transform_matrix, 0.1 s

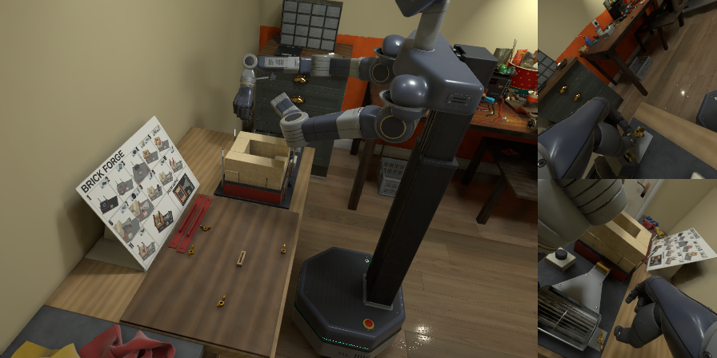R 591 -190 130, -6 0 -100, 0 100 0, 29, tips 15 17 124, 15 77 126, 6 44 74, -10 41 66, -21 39 60. L 371 -232 51, -3 -1 -100, 50 87 -2, 0, tips 15 -39 124, 16 -53 126, 7 -44 67, -10 -41 59, -22 -41 53. Base. Camera 282 1131 832, 12 -80 -59, -98 -20 8
right matrix: -0.998 0.001 -0.057 0.591 0.001 1.000 0.003 -0.190 0.057 0.003 -0.998 0.130; gripper: 0.029; thumb: 0.015 0.017 0.124; index: 0.015 0.077 0.126; middle: 0.006 0.044 0.074; ring: -0.010 0.041 0.066; little: -0.021 0.039 0.060
left matrix: -0.867 0.498 -0.028 0.371 0.498 0.867 -0.007 -0.232 0.020 -0.020 -1.000 0.051; gripper: 0.000; thumb: 0.015 -0.039 0.124; index: 0.016 -0.053 0.126; middle: 0.007 -0.044 0.067; ring: -0.010 -0.041 0.059; little: -0.022 -0.041 0.053
base: 0.000 0.000 0.000

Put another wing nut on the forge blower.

right matrix: -0.998 0.001 -0.057 0.591 0.001 1.000 0.001 -0.190 0.057 0.001 -0.998 0.130; gripper: 0.028; thumb: 0.014 0.017 0.124; middle: 0.007 0.044 0.074; little: -0.021 0.039 0.059
left matrix: -0.866 0.498 -0.048 0.370 0.500 0.866 -0.017 -0.232 0.033 -0.039 -0.999 0.049; thumb: 0.017 -0.045 0.122; index: 0.017 -0.046 0.123; little: -0.021 -0.041 0.053
